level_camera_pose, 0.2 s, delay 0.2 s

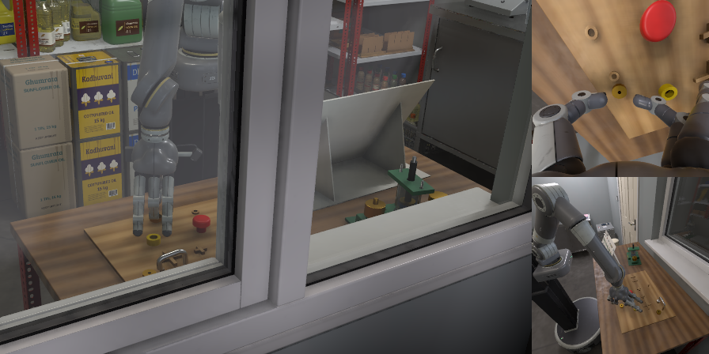R -207 783 1451, 0 100 -4, 9 -4 -100, 40, tips 0 -33 158, 30 124 157, 0 30 160, -30 125 156. Base. Camera 1641, 2 43 90, 100 -6 0
R448696613500600496509496400040t500500500i500500500m500500500r500500500 B500500500

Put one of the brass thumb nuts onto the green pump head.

R448702612500600496509496400040
